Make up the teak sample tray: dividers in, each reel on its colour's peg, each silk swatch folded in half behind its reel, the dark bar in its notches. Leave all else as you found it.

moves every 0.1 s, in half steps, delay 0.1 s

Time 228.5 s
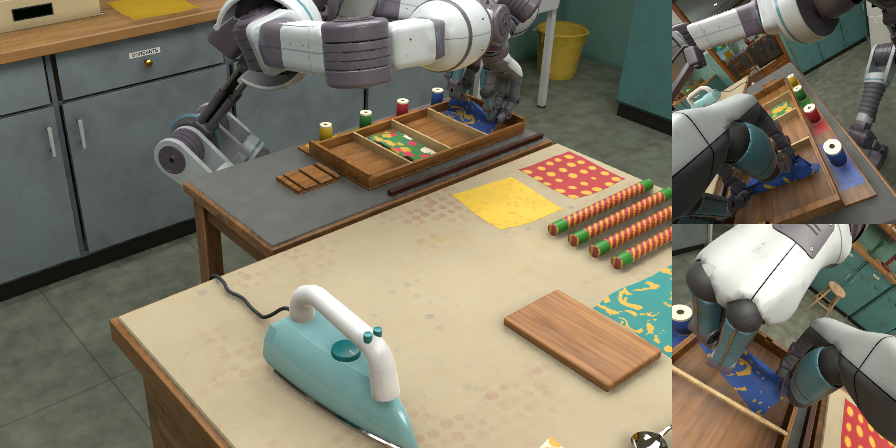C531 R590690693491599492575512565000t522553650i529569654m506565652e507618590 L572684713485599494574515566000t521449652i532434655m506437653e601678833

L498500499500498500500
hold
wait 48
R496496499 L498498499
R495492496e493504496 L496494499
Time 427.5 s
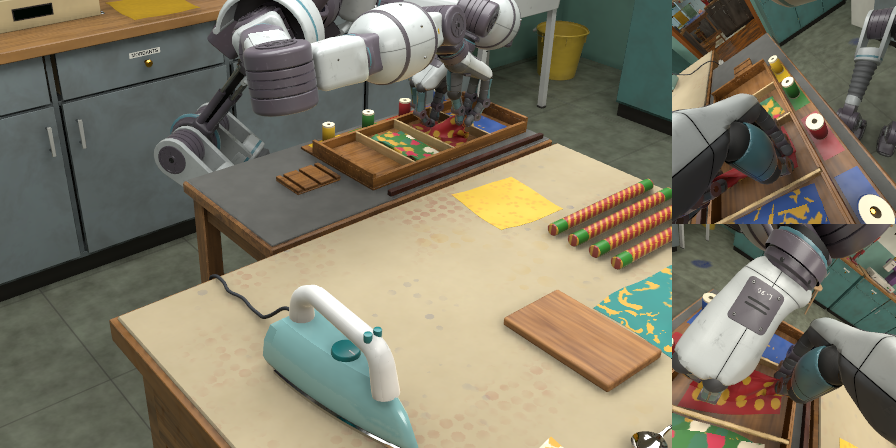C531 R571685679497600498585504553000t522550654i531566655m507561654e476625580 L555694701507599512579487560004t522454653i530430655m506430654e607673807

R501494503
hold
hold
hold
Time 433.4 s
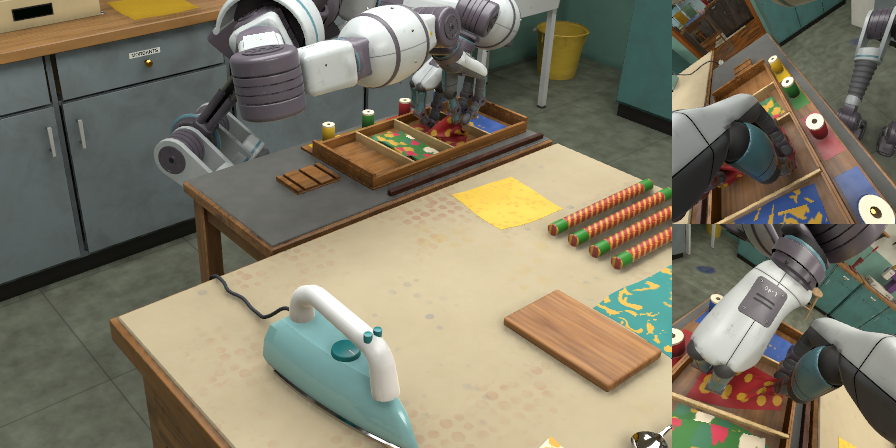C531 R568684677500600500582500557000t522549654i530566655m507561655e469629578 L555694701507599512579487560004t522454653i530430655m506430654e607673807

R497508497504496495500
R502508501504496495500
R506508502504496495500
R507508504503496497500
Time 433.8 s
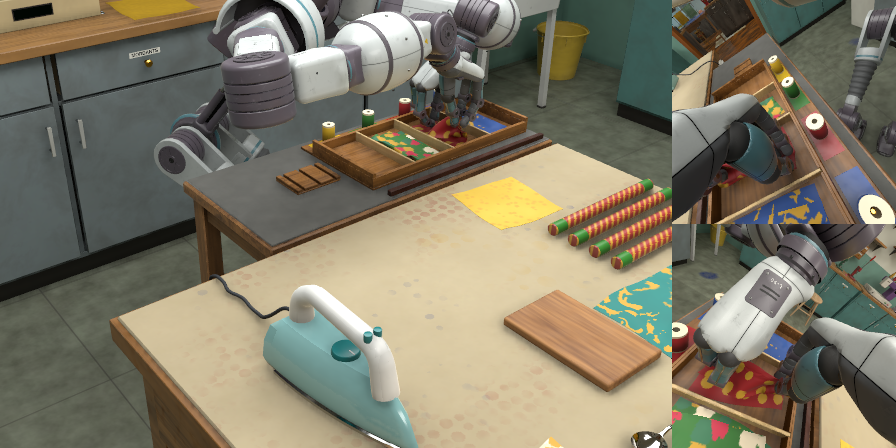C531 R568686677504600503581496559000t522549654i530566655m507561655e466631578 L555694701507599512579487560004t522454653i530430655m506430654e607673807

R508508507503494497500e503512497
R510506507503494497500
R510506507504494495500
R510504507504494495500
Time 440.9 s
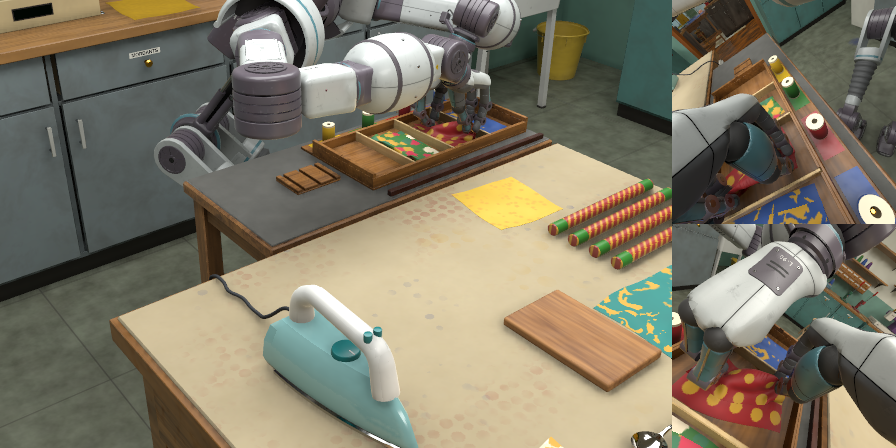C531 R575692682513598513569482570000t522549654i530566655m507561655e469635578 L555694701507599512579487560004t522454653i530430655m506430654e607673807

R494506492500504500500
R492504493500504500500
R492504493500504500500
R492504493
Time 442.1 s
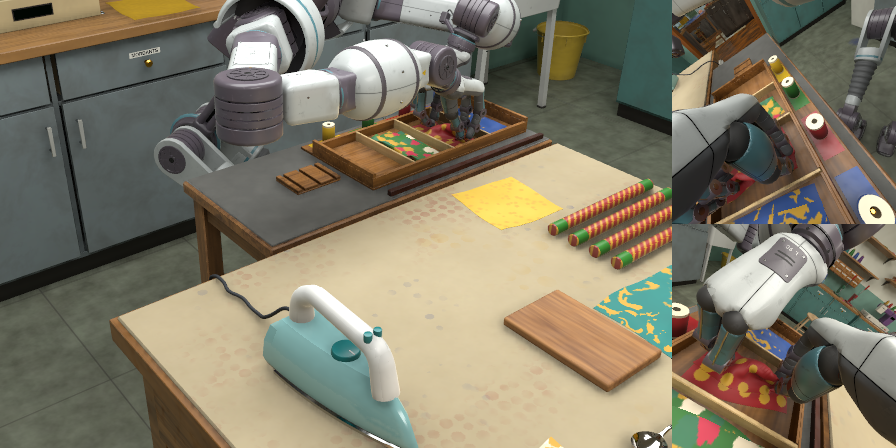C531 R571693678514598512573482566000t522549654i530566655m507561655e462637577 L555694701507599512579487560004t522454653i530430655m506430654e607673807

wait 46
Rt502522492i499485494m500494497
Rt501509496i499495497m499503498
Rt500497499i499505499m499510500
Rt499493499i499507499m500512500
Rt500492500i500507499m500510501
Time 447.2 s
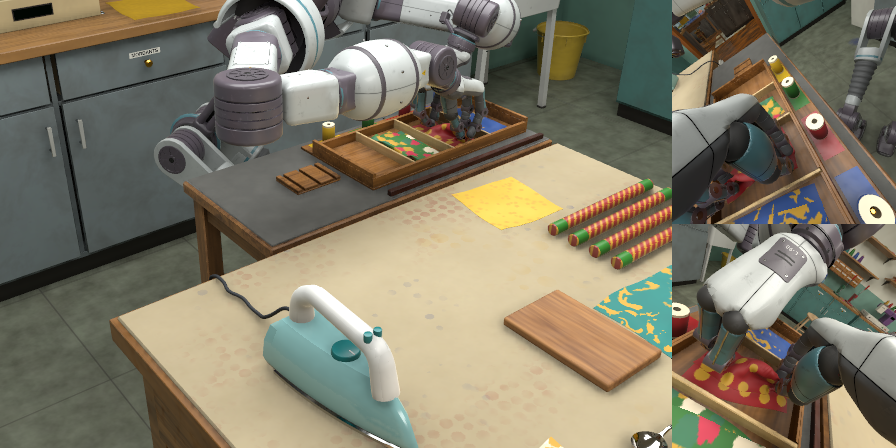C531 R571693678514598512573482566002t522548653i530570654m506570654e462637577 L555694701507599512579487560004t522454653i530430655m506430654e607673807

Rm500504500
Rt500498500i500501500
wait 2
R500498500
R502496501497502501500
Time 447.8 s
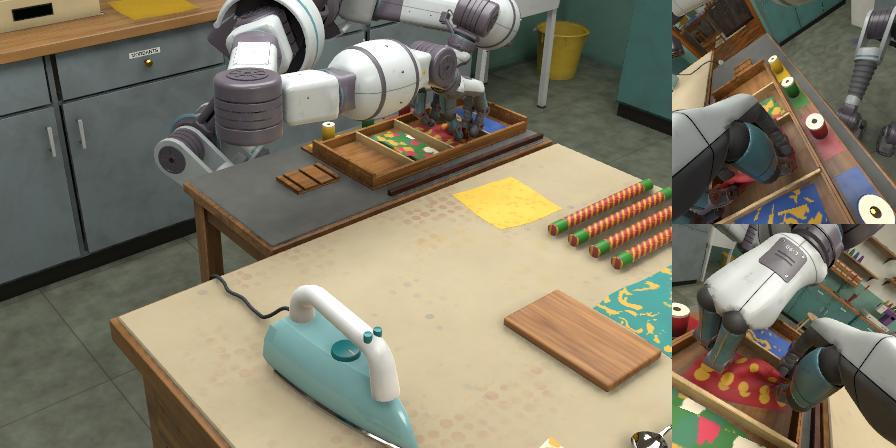C531 R571693678514598512573482566011t521542653i530573654m506574654e462637577 L555694701507599512579487560004t522454653i530430655m506430654e607673807

R502492501497502503500
R503488503497502503500
R503484503497502503500
R503482503496504505500
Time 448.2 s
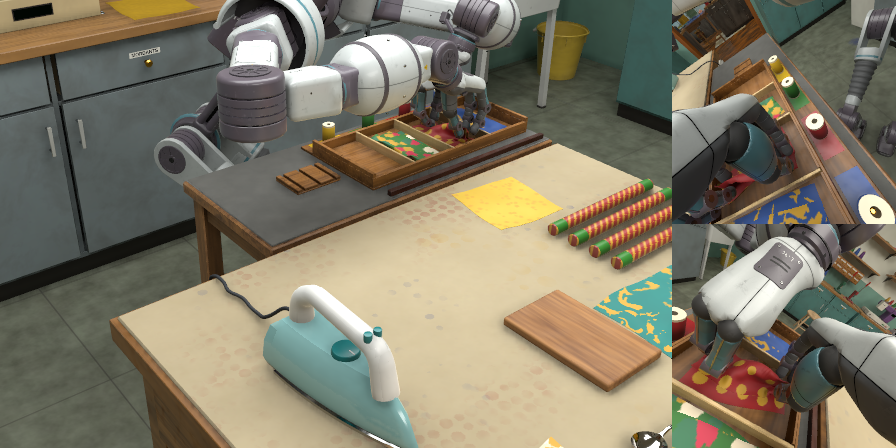C531 R571691678512599510575485565011t521542653i530573654m506574654e464635577 L555694701507599512579487560004t522454653i530430655m506430654e607673807

R503482503497504503500
R503482503497506503500
R503484503497506501500e510498501
R504486501497506501500
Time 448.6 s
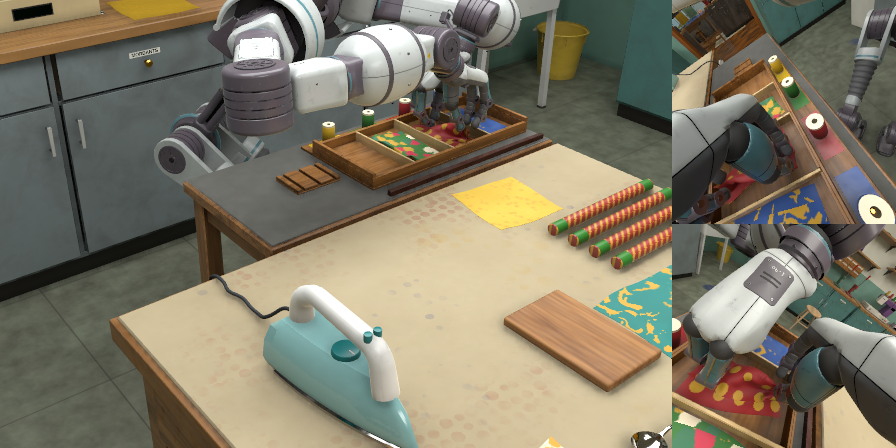C531 R572687679510599508577488562011t521542653i530573654m506574654e466633578 L555694701507599512579487560004t522454653i530430655m506430654e607673807

R502490501499504502500
hold
hold
R500500500
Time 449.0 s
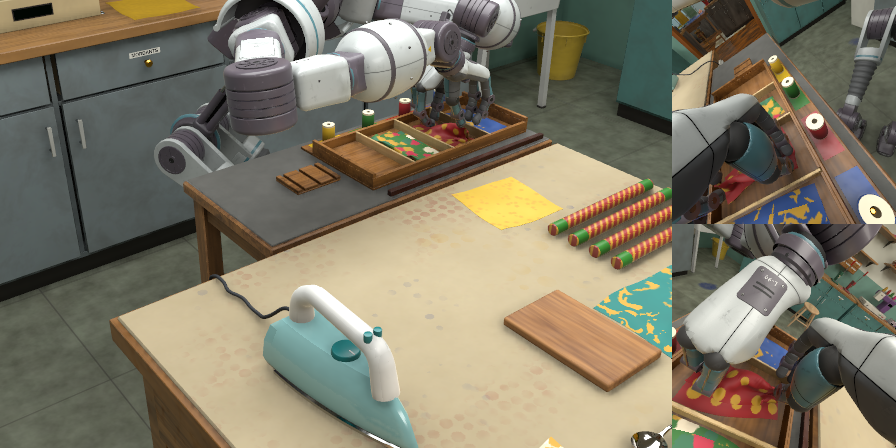C531 R572686679509599507579488561011t521542653i530573654m506574654e467633578 L555694701507599512579487560004t522454653i530430655m506430654e607673807

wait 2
R500502500
R498506499501500498500
R496510501503500497500
R496514501504500495500
R496518501504500493500
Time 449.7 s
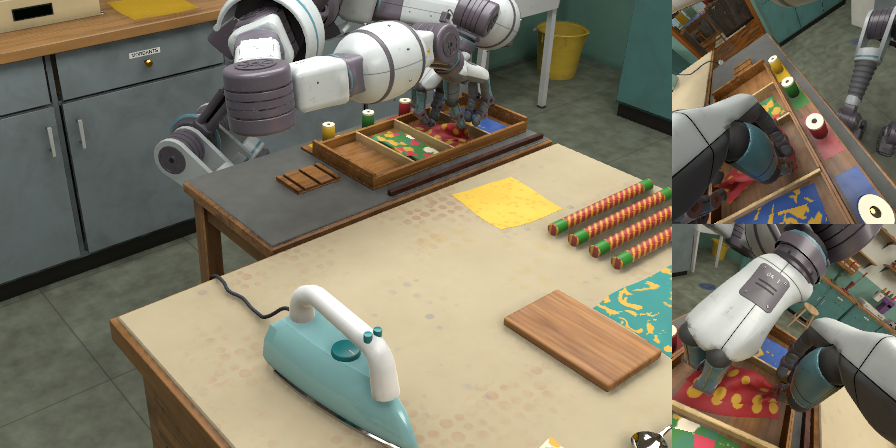C531 R572687679511599508578487561011t521542653i530573654m506574654e465634577 L555694701507599512579487560004t522454653i530430655m506430654e607673807

R494520498504500493500
R496520499506500495500
R498518499503500497500
R498516499
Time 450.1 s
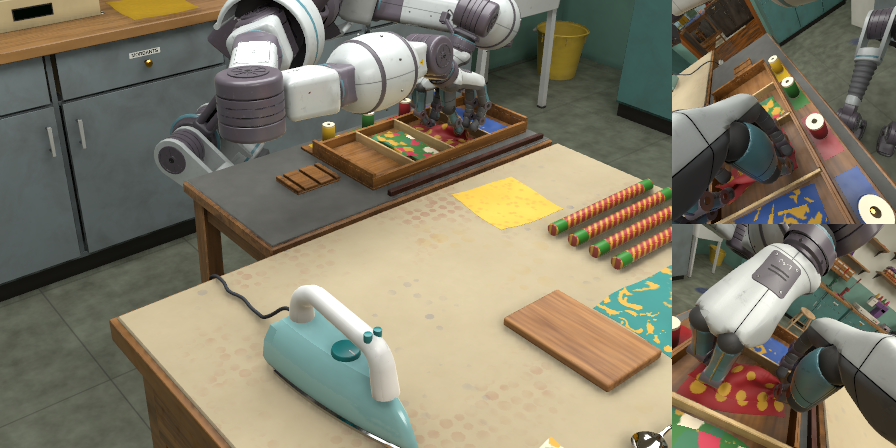C531 R571691679514598512578482560011t521542653i530573654m506574654e462637577 L555694701507599512579487560004t522454653i530430655m506430654e607673807

R498514499
R499510497
R501508498
R500506500 L500502500
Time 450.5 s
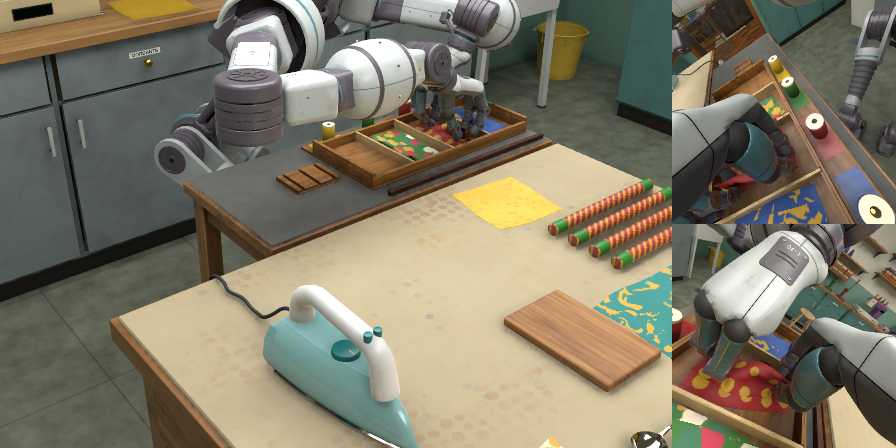C531 R571694679515598511578481560011t521542653i530573654m506574654e461638577 L555694701507599512579487560004t522454653i530430655m506430654e607673807

R500506500
R498504499
hold
R500502500
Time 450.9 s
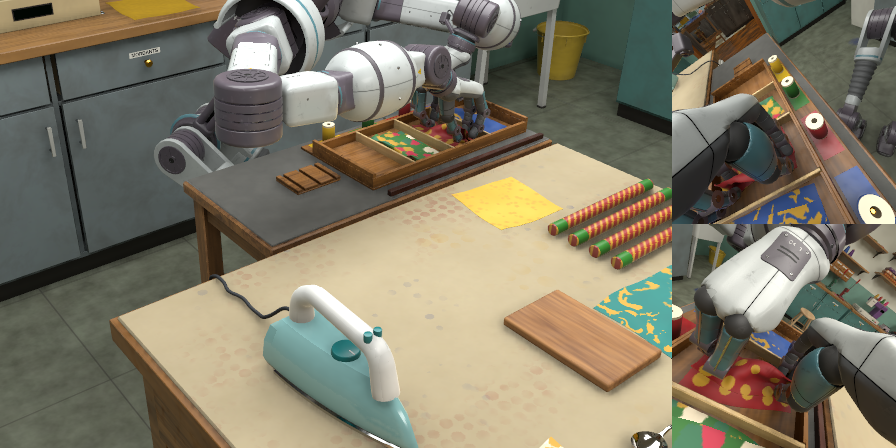C531 R571695678515598512578481560011t521542653i530573654m506574654e461638577 L555695701507599512579487560004t522454653i530430655m506430654e607673807

hold
hold
hold
R498500499
L499500497
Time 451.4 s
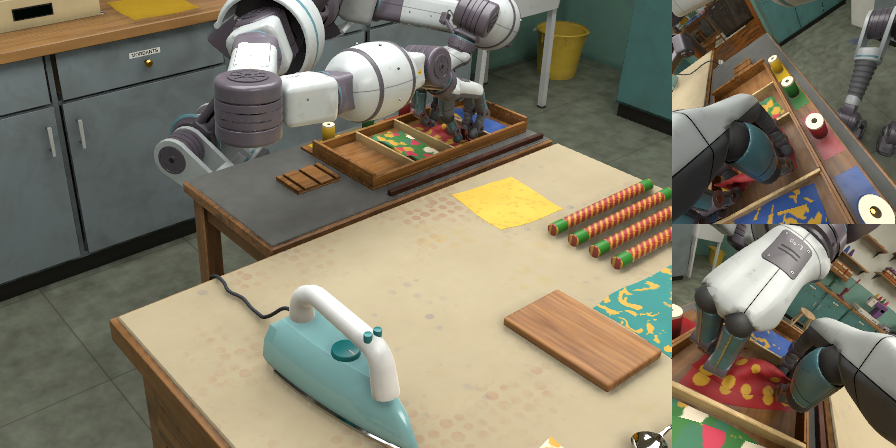C531 R571695678515598511578481560011t521542653i530573654m506574654e461638577 L555695701507599512579487560004t522454653i530430655m506430654e607673807

R497500497 L497500497
R495500496499500502500 L495500496499500502500
R494500494 L493500496
R494500494499500502500t500502500i500499500 L493500496
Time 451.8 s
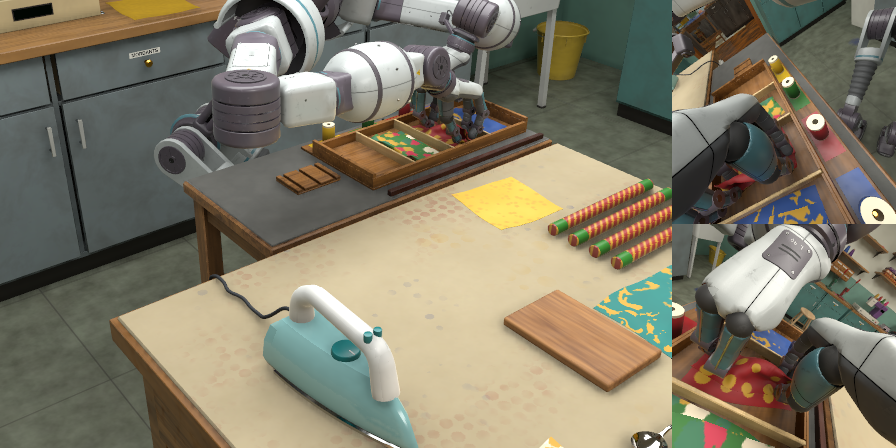C531 R570695678514598511578482560011t521542653i530573654m506574654e460638577 L554695700506599511579488560004t522454653i530430655m506430654e607674807

R494500494t501507498i500496499m500498499 L494500494
R494500494497500501500t501511497i500494498m500496499 L494500494499500502500
R494500494 L494500494
R494500494499500502500t500504499 L493500496
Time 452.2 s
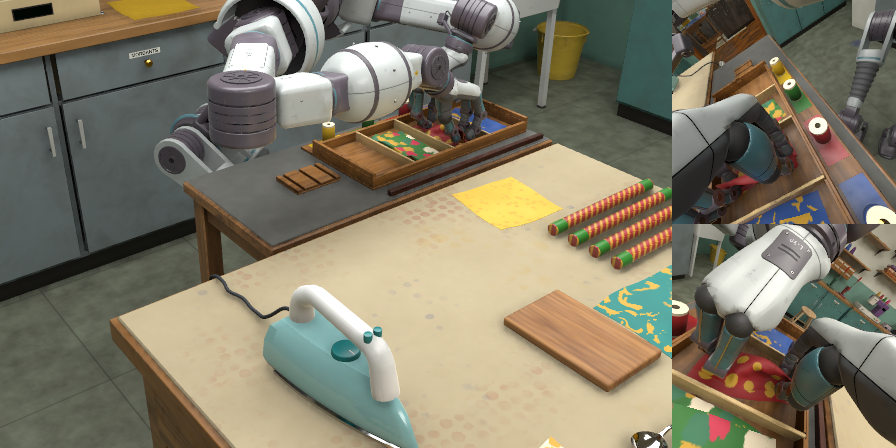C531 R569695676514599510578483560000t522550651i530569653m506571653e458639577 L552695699506599511579489560004t522454653i530430655m506430654e607674805

R494500494499500502500t500501500i500499500 L491500495
R492500493t500500501 L492500493497500501500
R492500493497500501500t500498501i500500501m500501501 L494500494e501498498
R494500494497500503500 L493500496
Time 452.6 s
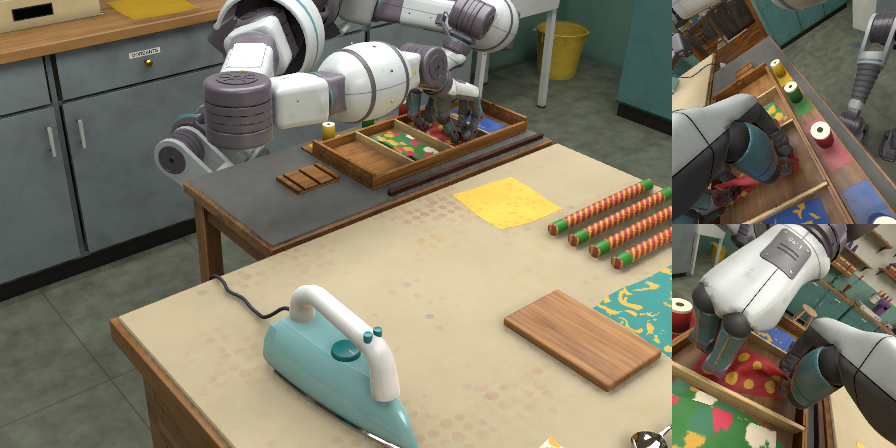C531 R567695675513599510578484560000t522550651i530569653m506570653e456639577 L551695698505599510579490560004t522454653i530430655m506430654e607675804

R495500496t500498501 L493500496
R495500496t500498501i500501500 L495500496499500502500
R497500497t500498501 L497500497
R499500497t500496501i500503501m500502501
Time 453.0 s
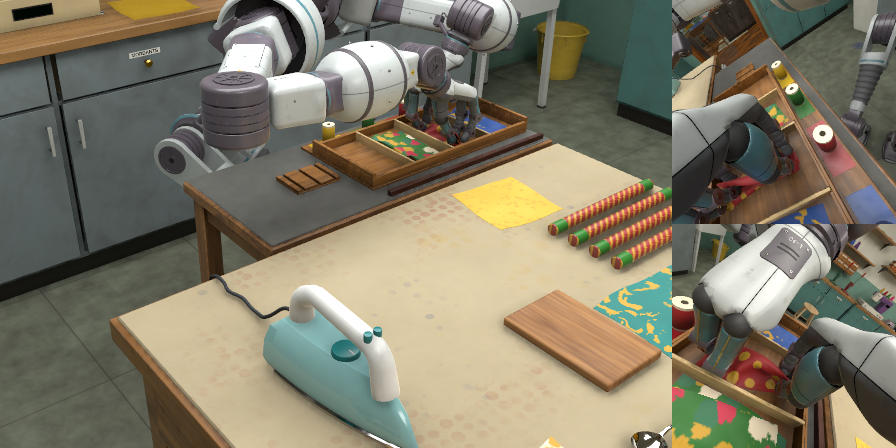C531 R566695674511599509578486561003t522547653i530570654m506571654e455639577 L550695697504599510579491560004t522454653i530430655m506430654e607674803

Rt500496501i500503501
Rm500502500
hold
hold
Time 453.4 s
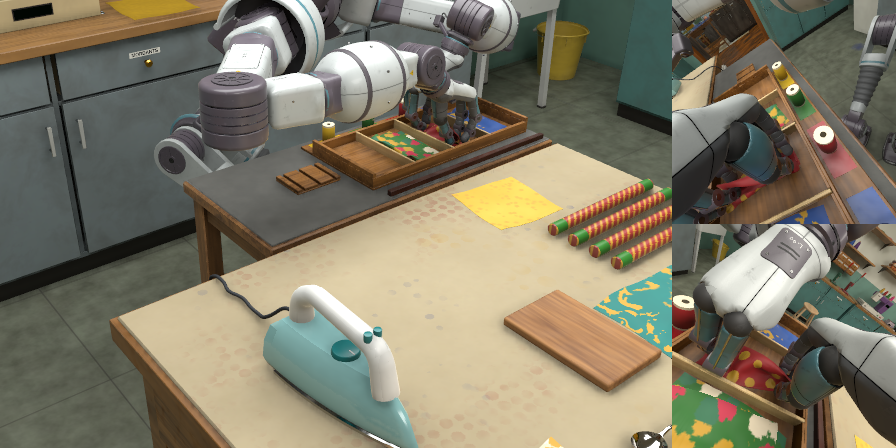C531 R566695674511599509578486561009t522544653i530573655m506573654e455639577 L550695697504599510579491560004t522454653i530430655m506430654e607674803

R500500500497500503500t500498500
R500500500496500507500
R502500501493500508500
R502500501493500508500
R499500502493500508500
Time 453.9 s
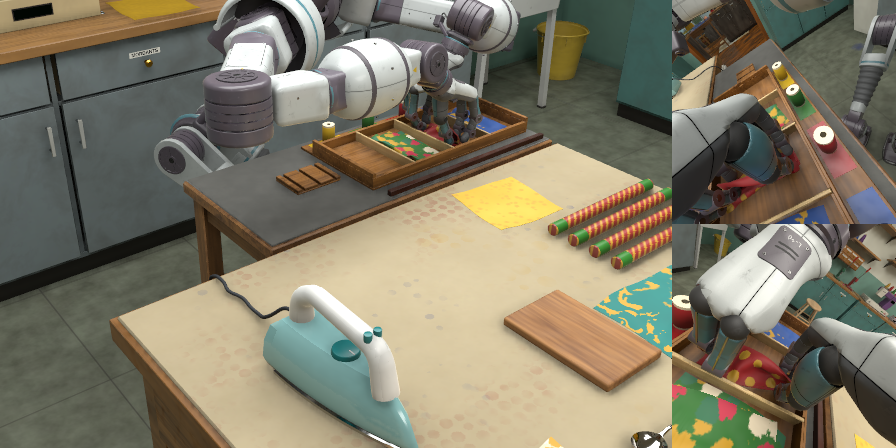C531 R566695674507600505579491561010t521542653i530573655m506573654e459637577 L550695697504599510579491560004t522454653i530430655m506430654e607674803

R499502502493500508500t500501500
hold
hold
hold
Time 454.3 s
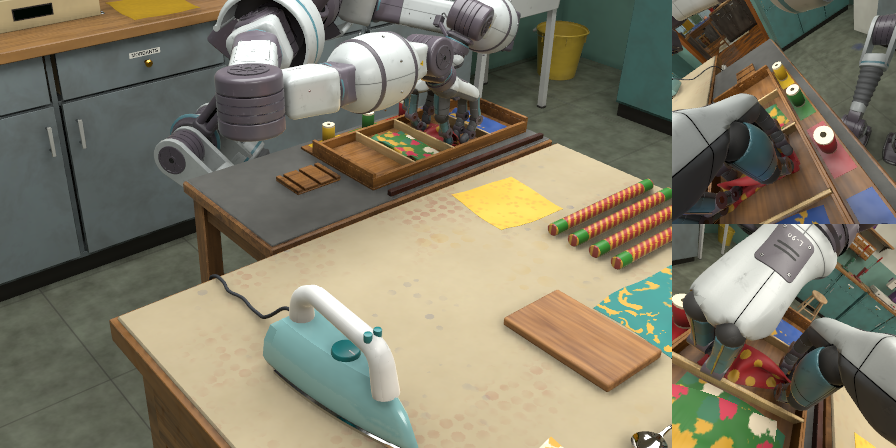C531 R565696674502600502579497561010t522543653i530573655m506573654e463635577 L550695697504599510579491560004t522454653i530430655m506430654e607674803

R502498501t500499500i500501500m500501500
R505500504t500495500i500505500m500505500
R507500504t500492500i500508500m500508500
R507500504t500489500i500511500m500510500
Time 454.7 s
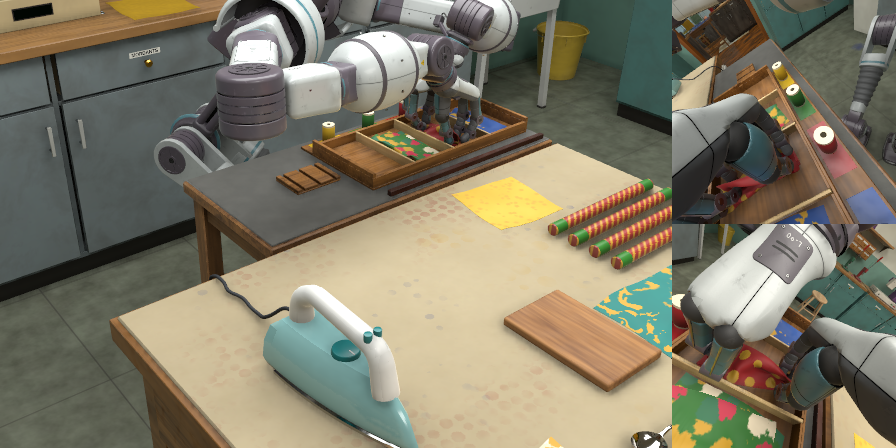C531 R566695674503600502579497561015t521540653i530576655m506576654e464635577 L549695697504599510579491560004t522454653i530430655m506430654e607674803

R505500504t500490500i500510500m500510500
R505500504499500502500
R505500504m500505501
R506500506
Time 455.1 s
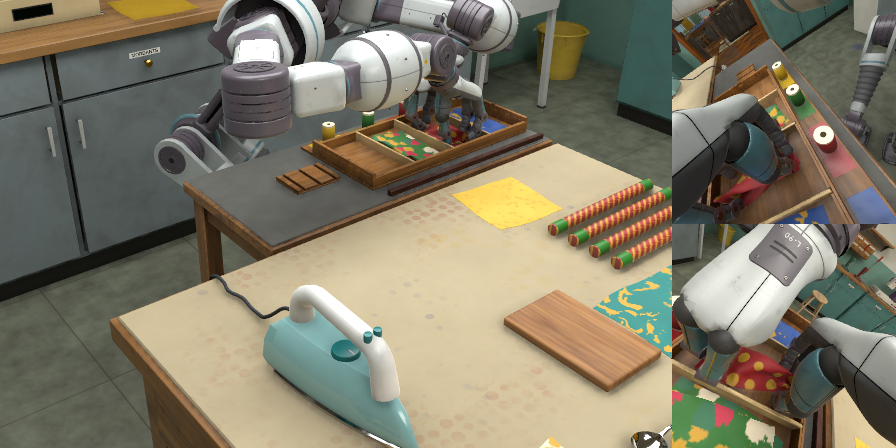C531 R567695675502600501579498561036t521530653i530587655m506587654e466634578 L549695697504599510579491560004t522454653i530430655m506430654e607674803

R506500506m500501500
R505500504
Rm500499500e503508499
hold
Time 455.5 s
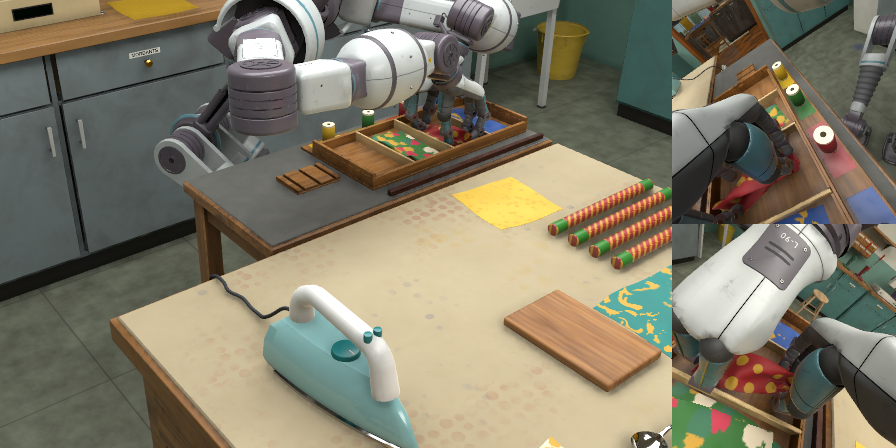C531 R568695676501600501579498561038t521529653i530587655m506588654e468634578 L550695697504599510579491560004t522454653i530430655m506430654e607674803

R500502500
hold
L500500500
hold
hold
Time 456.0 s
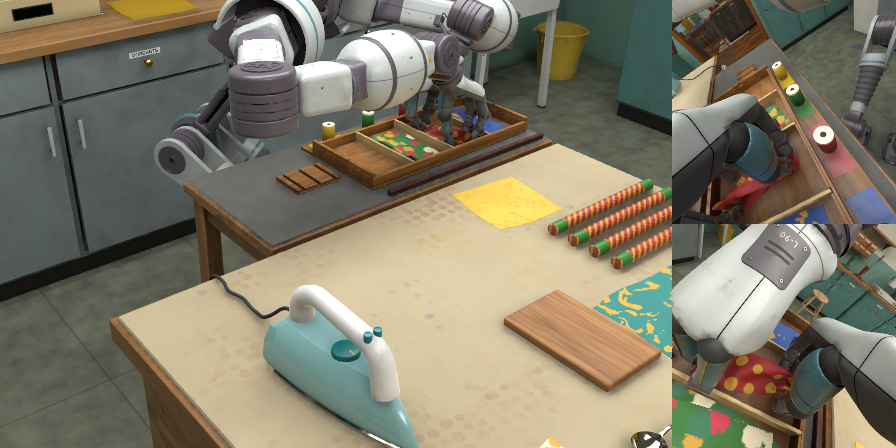C531 R568696676502600501579498561038t521529653i530587655m506587655e468634578 L549695697504599510579491560004t522454653i530430655m506430654e607674803

R500496500500498500500 L500498500
R502494501 L502494501499500502500
R502494501500496500500 L503492503
R502494501500496500500 L505492504497500501500
R502494501500496500500 L505492504497500501500
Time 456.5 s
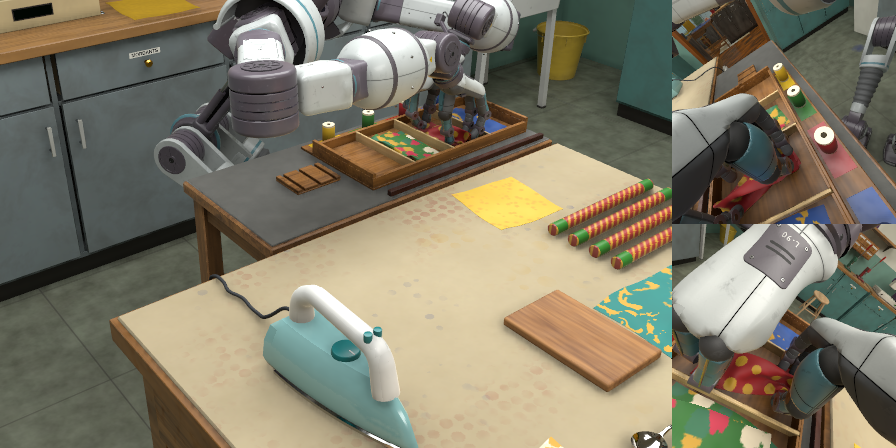C531 R569695676502600501578498563038t521529653i530587655m506587655e468634578 L550693697503599510579492560004t522454653i530430655m506430654e607674804

R502494501500496500500 L503492503
R504496501500496500500 L505494504499500504500
R504498501499496502500 L505494506
R504500501499496502500 L506494506497500503500
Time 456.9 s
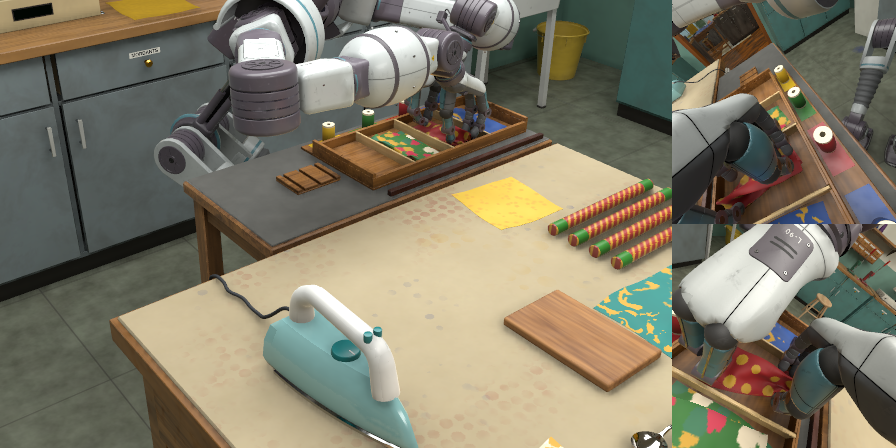C531 R569693676502600501576498565038t521529653i530587655m506587655e469633578 L551692698501600508580494560004t522454653i530430655m506430654e607675806

R501498503497496501500 L505494506
L503496503499498502500
hold
hold
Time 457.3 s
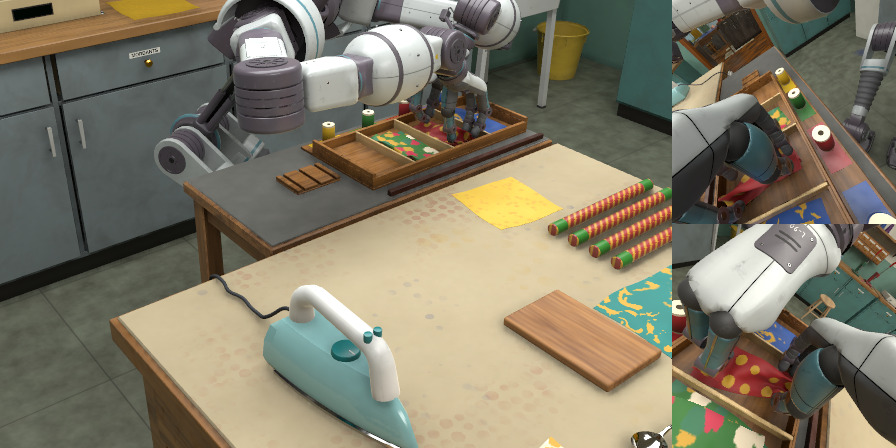C531 R569693677501600500575499566038t521529653i530587655m506587655e470633578 L552691699500600507579496561004t522454653i530430655m506430654e607675807

hold
Rt500504500i500496500m500496500
Rt500506500i500494500m500494500
Ri500494500m500494500
Rt500505500i500494500m500494500
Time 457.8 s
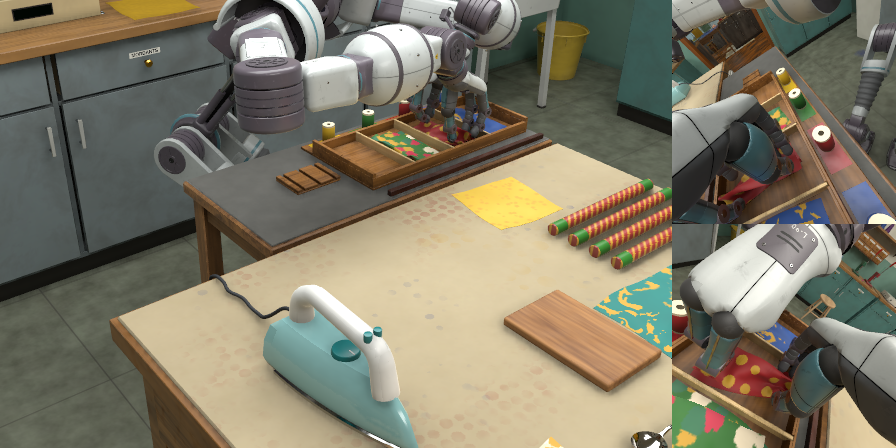C531 R569693677501600500575499566029t521533653i530583655m506583655e470633578 L552691699500600507579496561004t522454653i530430655m506430654e607675807

Rt500504500i500494500m500494500
Rt500504500i500494500m500494500
Rt500505500i500494500m500494500
Rt500505500i500494500m500494500
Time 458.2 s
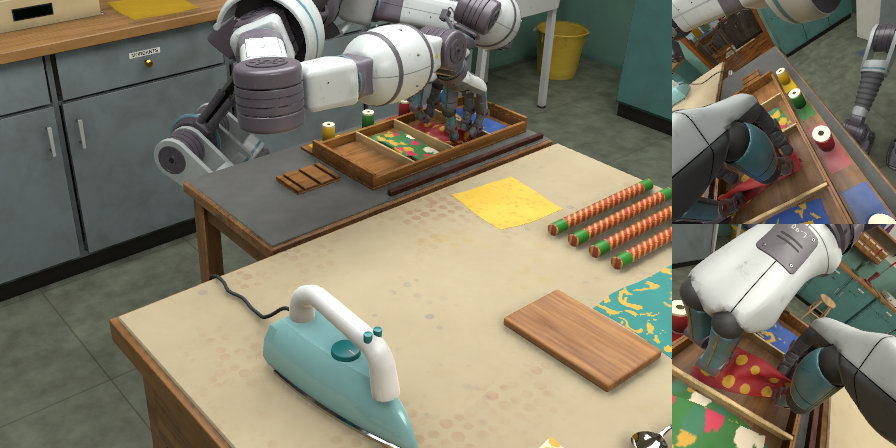C531 R569693677501600500575499566017t522538653i530576655m506576655e470633578 L552691699500600507579496561004t522454653i530430655m506430654e607675807

Rt500505500i500494500m500494500
Rt500505500i500493500m500494500
Rt500505500i500493500m500494500
Rt500505499i500493499m500494499
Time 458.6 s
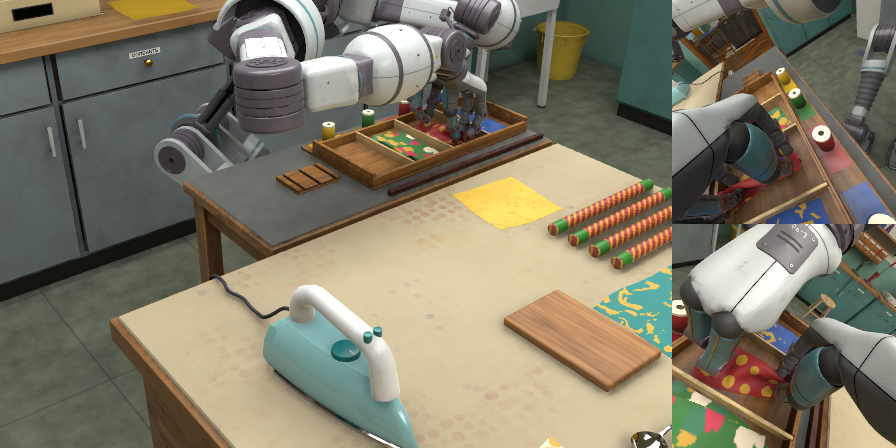C531 R569693677501600500575499566004t522544654i530568655m506568655e470633578 L552691699500600507579496561004t522454653i530430655m506430654e607675807

Rt500505500i500493499m500494500
Rt499505500m500495500
Rm500497500
Rt500504499i499497499
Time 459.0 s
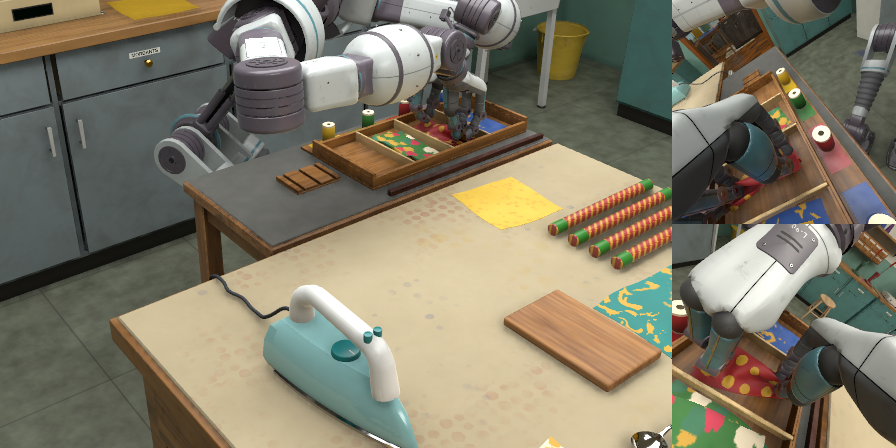C531 R569693677501600500575499566000t521547654i530564655m506561655e470633578 L552691699500600507579496561004t522454653i530430655m506430654e607675807

Rt501512496i499490497m500496498
Rt502521492i499484494m501493496 Lt500504500i500496500m500497500
R500498500t503527489i499480492m501492495 L500500500497500501500t500507500i500493500m500493500
R500496500 L502498501t500510500i500490500m500491500
R502492501 L501496503497498501500m500493500
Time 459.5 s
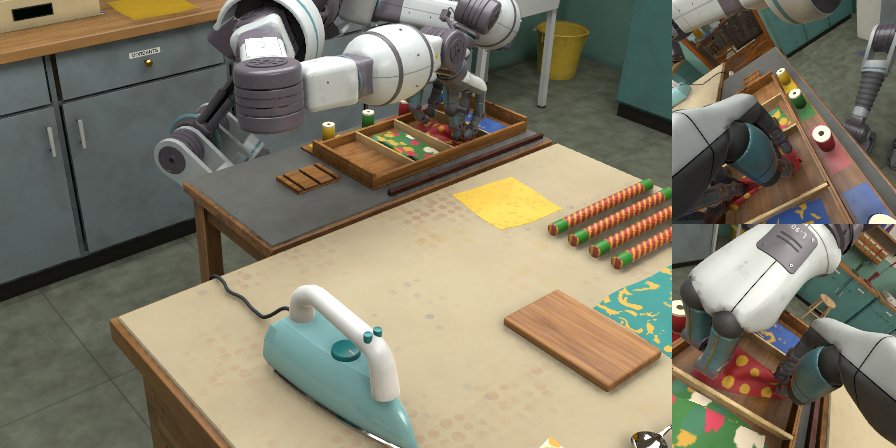C531 R569693677501600500575499566000t521549653i535560654m505561654e470633578 L552691699499600506579497561016t522460653i530424655m506424654e607676808

R502490501i494486494 L503494503499496504500
R499488502 L503494503499496504500
R499488502t504525490 L504494501497498503500
R499488502i497484493 L502496501497498503500
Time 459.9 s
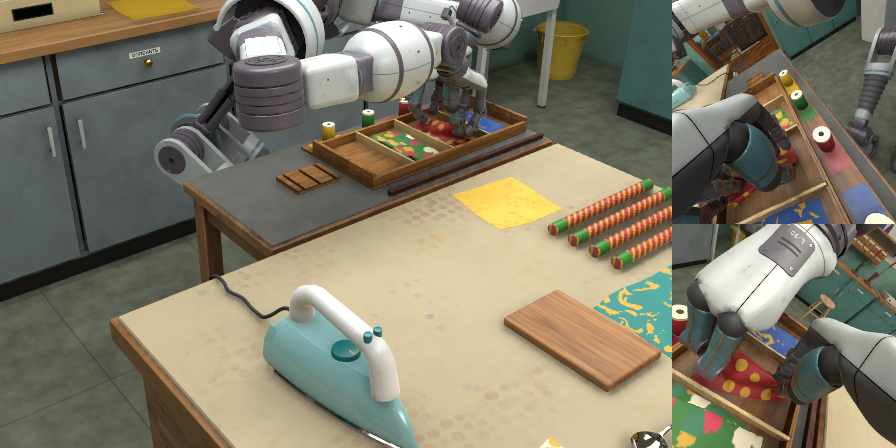C531 R569691677501600500575499566000t519549653i531561654m505561654e471632578 L552689699497600504578499563024t522464653i530420655m506420654e606676810

R499486502 L504496501
R499484504500502500500
R499484504 L503498503
R499484504
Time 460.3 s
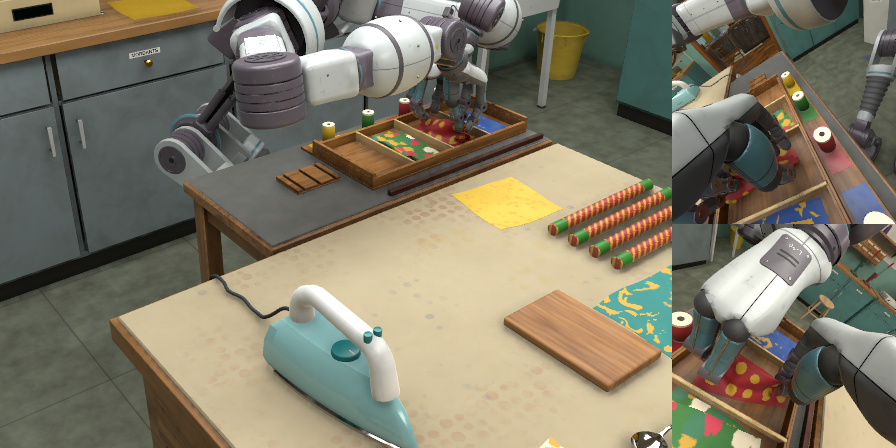C531 R569687678501600500575499566000t518549653i528562655m505562655e471630578 L553689699496600504577501563024t522464653i530420655m506420654e606676811

R499484502 L501498503
R499486502500502500500 L502498501
R499488502
hold
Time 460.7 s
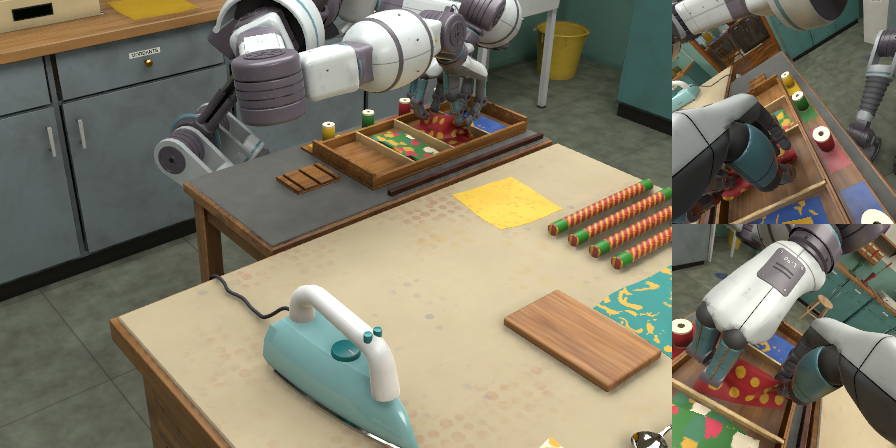C531 R569685678501600500576499565000t518549653i528562655m505562655e471629579 L553689700496600504577501563024t522464653i530420655m506420654e606676811

R500496500
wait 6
L500500500500498500500
L501504498
L499508496500498500500
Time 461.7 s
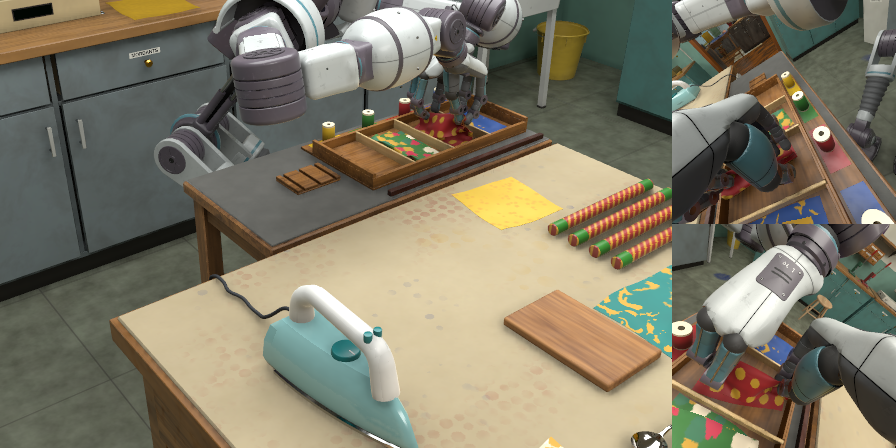C531 R569684678501600500576499565000t518549653i528562655m505562655e471629579 L553689700496600504577501564024t522464653i530420655m506420654e606676811

L500510494500496500500
R501500498 L500508494
L500508494500496500500
L498508493
